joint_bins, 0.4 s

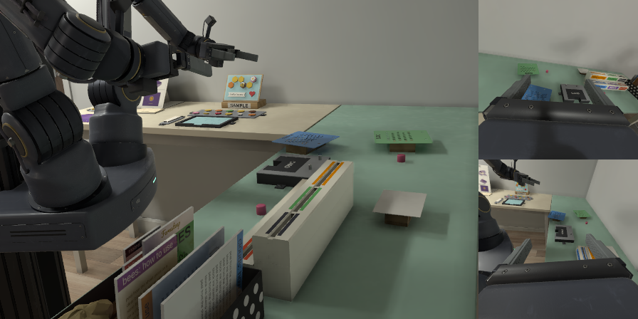R joints 37 -12 0 127 54 81 44, 318 -195 299, 40 86 -31, 92 -36 18, 110. L joints 64 2 5 117 74 77 54, 393 381 279, 84 -52 -18, -50 -86 13, 110. Torso joints 475. Base. Camera 496 -1013 390, -9 95 -29, 99 8 -7

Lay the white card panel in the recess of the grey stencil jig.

128 128 128 128 128 128 128 255 94 143 153 136 136 79 163 144 128 128 128 128
